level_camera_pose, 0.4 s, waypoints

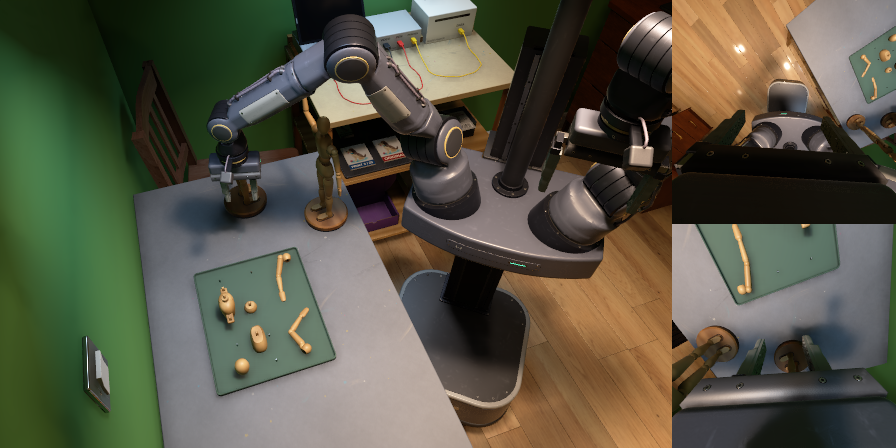R -232 910 846, -1 100 0, -100 -1 -8, 52. L 356 541 506, 0 100 0, -94 0 35, 110. Base. Camera 1088, 0 77 64, 100 1 0
R442728462499600500400499492052 L589635377500600500406500535110 B500500500

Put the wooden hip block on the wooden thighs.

R448740427500600500402500480052
